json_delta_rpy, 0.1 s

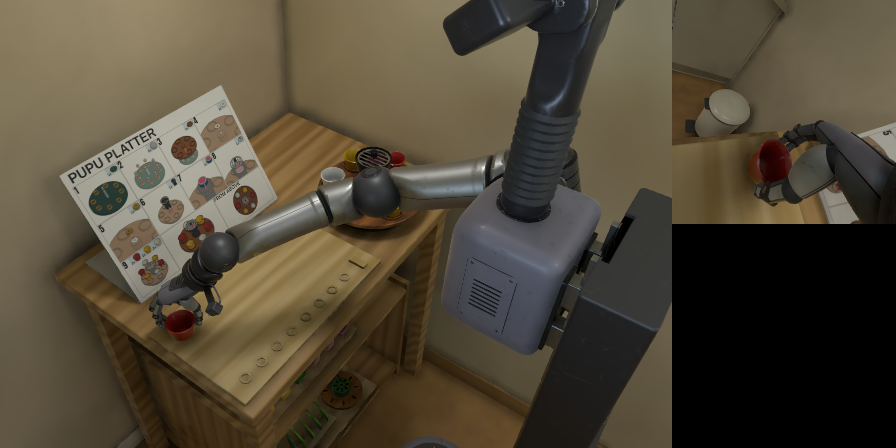R 565 220 46, 0 0 -100, 82 58 0, 55, tips 13 5 104, 20 72 105, 5 73 105, -9 34 56. Base. Camera -109 624 975, 44 -59 -68, -80 -60 0

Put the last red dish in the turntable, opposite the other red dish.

{"arm": {"grip": 0.57, "thumb": {"thumb_x": 0.0, "thumb_y": 1.2, "thumb_z": 0.0}, "index": {"index_x": 0.0, "index_y": -1.5, "index_z": 0.0}, "middle": {"middle_x": 0.0, "middle_y": -1.5, "middle_z": 0.0}}}
